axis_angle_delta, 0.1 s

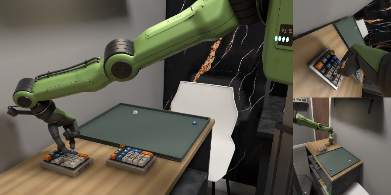R 411 -523 59, -14 37 -92, -80 -59 -12, 11, tips 15 29 124, 15 65 125, 6 44 74, -10 40 66. Base. Camera 656 324 500, -51 -80 -31, -85 53 1

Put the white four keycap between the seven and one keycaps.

position: 0.1 -0.1 0.0; thumb: 0.0 0.0 0.0; index: 0.0 0.0 0.0; middle: 0.0 0.0 -0.1; ring: 0.0 0.0 -0.1
base: 0.0 0.0 0.0
